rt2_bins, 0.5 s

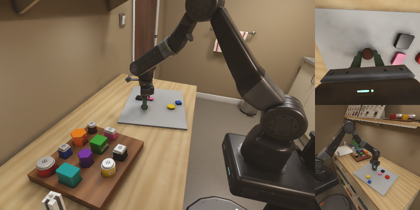R 576 -248 24, 0 0 -100, 26 -97 0, 35. Camera 384 537 497, 13 -86 -50, -98 -20 8

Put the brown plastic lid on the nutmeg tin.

0 154 179 151 128 128 128 200
